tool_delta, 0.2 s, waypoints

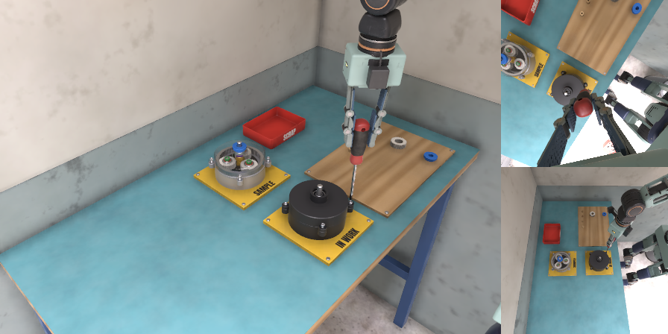R 217 483 744, -1 100 0, 100 1 1, 32. Base. Camera 1583, -1 60 80, 100 1 0

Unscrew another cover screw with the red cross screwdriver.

R501501500500500557468 B500500500
